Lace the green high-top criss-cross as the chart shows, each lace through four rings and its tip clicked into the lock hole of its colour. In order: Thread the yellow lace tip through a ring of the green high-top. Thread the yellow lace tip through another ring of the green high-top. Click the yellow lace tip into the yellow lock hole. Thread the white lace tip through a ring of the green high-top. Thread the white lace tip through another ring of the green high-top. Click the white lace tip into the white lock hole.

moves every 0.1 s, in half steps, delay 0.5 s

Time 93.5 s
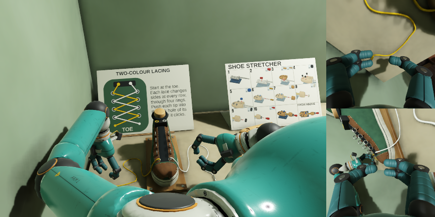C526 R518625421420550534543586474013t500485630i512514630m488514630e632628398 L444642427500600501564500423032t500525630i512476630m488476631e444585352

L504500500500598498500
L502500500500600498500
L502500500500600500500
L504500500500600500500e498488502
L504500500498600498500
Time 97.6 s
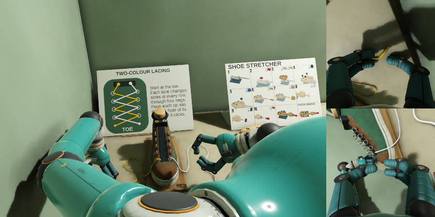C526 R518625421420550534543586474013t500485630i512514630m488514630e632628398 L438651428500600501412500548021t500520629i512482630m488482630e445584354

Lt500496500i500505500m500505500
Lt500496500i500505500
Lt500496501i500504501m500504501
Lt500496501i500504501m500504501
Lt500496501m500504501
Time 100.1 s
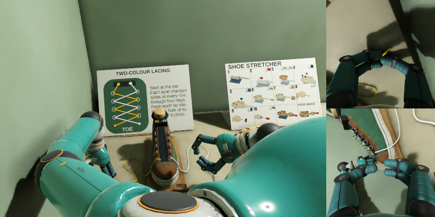C526 R518625421420550534543586474013t500485630i512514630m488514630e632628398 L438650428500600500412500548000t500508629i512496630m488498630e444582353

hold
hold
L500500500e504518498
Le508532496
Le512532498
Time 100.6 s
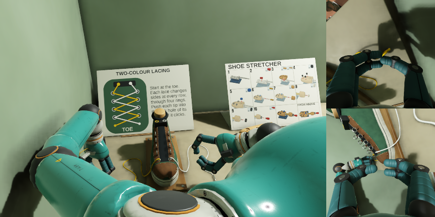C526 R518625421420550534543586474013t500485630i512514630m488514630e632628398 L438645428500600500413500548000t500508629i512495631m488498630e443580353

Le514528498
L502500500e516528500
Le516528500
Le516526502
hold
hold
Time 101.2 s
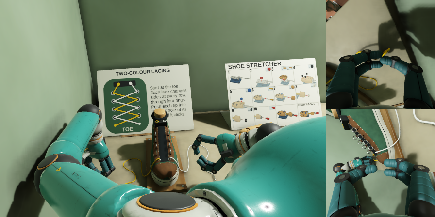C526 R518625421420550534543586474013t500485630i512514630m488514630e632628398 L438645428500600501413500548000t500508629i512495631m488498630e445587353

hold
hold
L508496502500492500500
L520492504500482498500
L538486511500470498500
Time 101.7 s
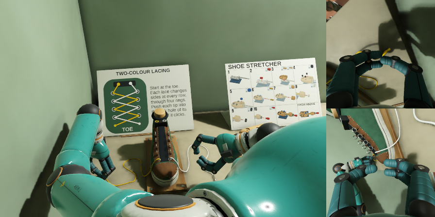C526 R518625421420550534543586474013t500485630i512514630m488514630e632628398 L438645428500600500412500548000t500508629i512495631m488498630e448592353

L552480513498458498500
L562474515498452496500
L564474515498448496500
L560476513498448496500
L554478511498448494500
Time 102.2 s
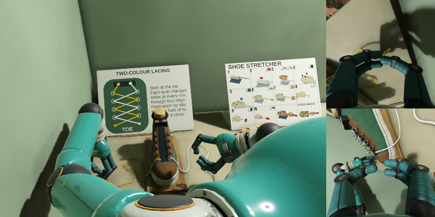C526 R518625421420550534543586474013t500485630i512514630m488514630e632628398 L441644429501600500408501540000t500508629i512495631m488498630e449592354

L540480507500448494500
L530482503500448496500
L522484498500448496500e514518498
L518482498502448496500e504514494
L516480496502448496500e488502490
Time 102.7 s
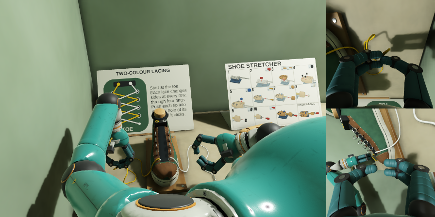C526 R518625421420550534543586474013t500485630i512514630m488514630e632628398 L458637432505600500400505493000t500508629i512495631m488498630e456593359

L514480494502448496500e480494488
L514480494502448496500e476492488
L514480494502448496500e476490488
L514480494504448496500e476490488
L514476494504446496500e476486488
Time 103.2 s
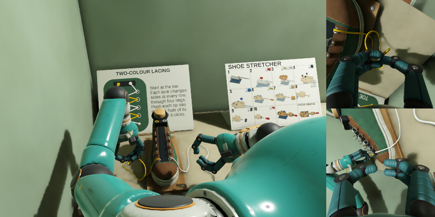C526 R518625421420550534543586474013t500485630i512514630m488514630e632628398 L465631433509600505416510446000t500508629i512495631m488498630e457596358

L514480492502446496500e478484490
L514480494504448496500e478480490
L514480496504448496500e482482492
L516484494504448498500e492494496
L518488494504448498500e494494498
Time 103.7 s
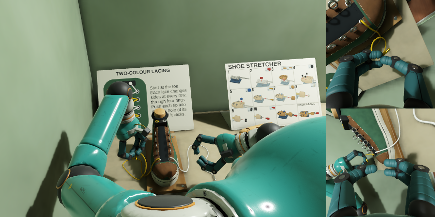C526 R518625421420550534543586474013t500485630i512514630m488514630e632628398 L469625431508599512453514413000t500508629i512495631m488498630e450593354

L520490496504448498500e498492502
L520492498504448498500e504494506
L522496500504448500500e504490508
L524500500504448502500e506486510
L524504498504448502500e508486512
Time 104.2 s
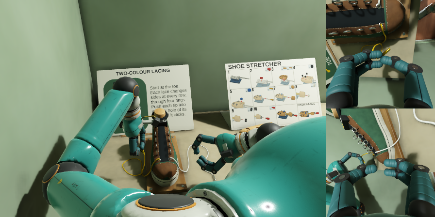C526 R518625421420550533543586474013t500485630i512514630m488514630e632628398 L473621430503598519501519402000t500508629i512495631m488498630e446589353

L526506500504448502500e512486516
L528510502504448502500e516484520
L534514505506448502500e522486524
L536516507506450502500e528486526
L530522510502468502500e528494522
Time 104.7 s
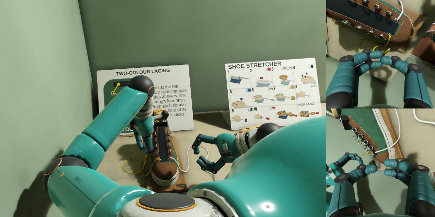C526 R518625421420550534543586474013t500485630i512514630m488514630e632628398 L479619429493597522548522415000t500508629i512495631m488498630e448586355

L520522514e522502514
L512520512e514506508
L506510508
L502504504
L500502502
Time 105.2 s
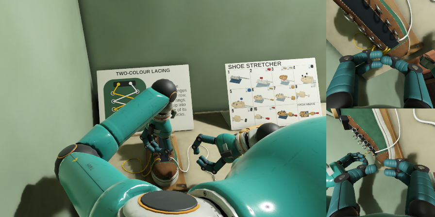C526 R518625421420550534543586474013t500485630i512514630m488514630e632628398 L488623430481596520581526447000t500508629i512495631m488498630e454583362

hold
hold
hold
R498504506 L500500502502504502500
R494508514 L502502504502508504500
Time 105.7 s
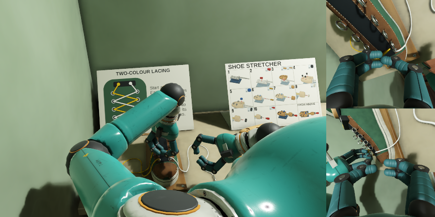C526 R518625421420550534543586474013t500485630i512514630m488514630e632628398 L490626433481596519582527449000t500508629i512495631m488498630e456584363

R488514524502498500500e502484518 L504504506502512508500
R483520532e505474530 L506506508504516510500
R481524538500498500500e499476530 L510506508
R479524540500496500500e495476530 L510506504500504502500
R477518540502496500500e493472536 L510502502
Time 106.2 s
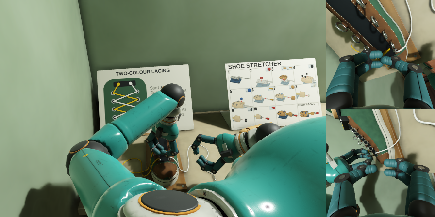C526 R518626422420550534543586474013t500485630i512514630m488514630e632628399 L490627433480596521580528447000t500508629i512495631m488498630e456584363

R477512540502496500500 L512502502
R475506536 L514502500
R473498532500498500500e480478530 L512500500
R474494524e479474532 L508500500
R478492516e482480526 L504500500
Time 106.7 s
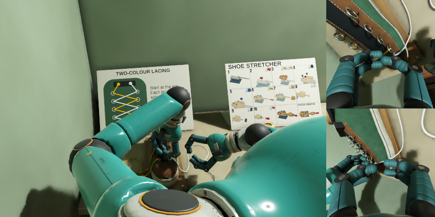C526 R512632432419550532544587476013t500485630i512514630m488514630e632621407 L492628435477594524574533441000t500508629i512495631m488498630e458583364

R484496508 L504500498
R490498504
hold
hold
hold
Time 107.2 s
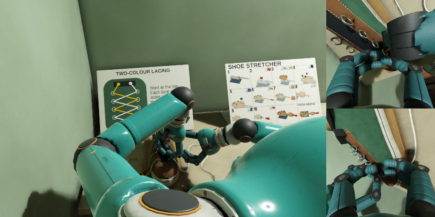C526 R505631440419550531545587477013t500485630i512514630m488514630e626615415 L495628435477594524574533441000t500508629i512495631m488498630e459584365

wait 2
R498500498498502498500
R496500494496504498500
R492502488494510496500
R490504486492512494500
R488502490494508494500
R488500494
